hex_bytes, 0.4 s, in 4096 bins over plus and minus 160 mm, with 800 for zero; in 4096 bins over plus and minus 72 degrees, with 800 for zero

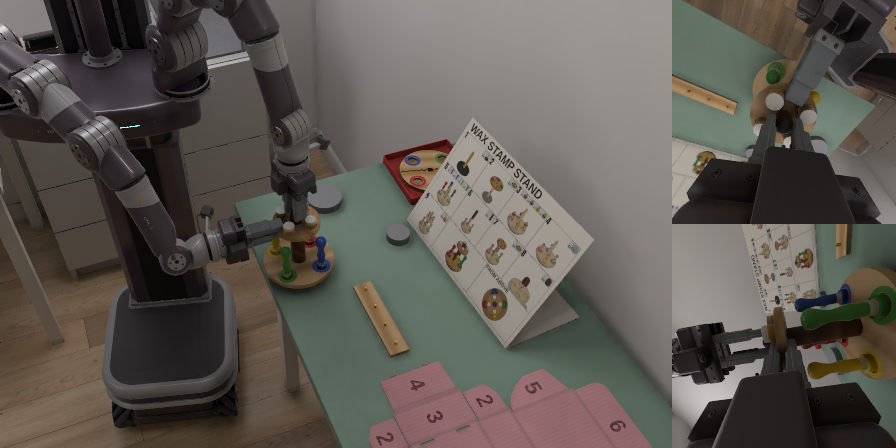R -129 1132 1099, 93 0 36, 0 100 1, 11. L -90 1095 1116, 0 100 0, -61 0 79, 24. Base. Camera 1279, 0 71 70, 100 0 0

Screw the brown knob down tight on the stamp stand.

800800800800800800FFF8097FB8017F87F9DB6FFF800800800
